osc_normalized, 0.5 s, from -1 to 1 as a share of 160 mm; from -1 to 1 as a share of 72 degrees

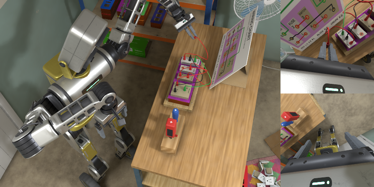R 330 -91 403, 0 0 -100, 0 -100 0, 110. L 184 648 179, 65 8 -76, -36 -85 -39, 9. Base. Camera 878 -436 1505, -42 39 -82, 75 66 -7

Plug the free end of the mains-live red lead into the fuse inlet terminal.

[0.000, 0.000, 0.000, 0.000, 0.000, 0.000, -1.00, 0.186, -0.526, 0.047, -0.316, -0.202, 0.111, 1.00, 0.000, 0.000, 0.000]
